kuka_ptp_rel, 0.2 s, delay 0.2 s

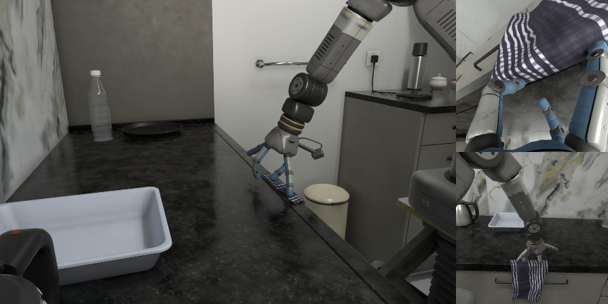R joints 46 35 113 39 14 -96, 354 -291 841, 36 -15 -92, 91 26 32, 35, tips 0 -24 123, 96 0 109, 0 24 123, -96 0 109. Torso joints 184. Camera 636 452 1134, -23 -93 -28, -97 25 -1

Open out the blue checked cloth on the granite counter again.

GRIP(38.9)
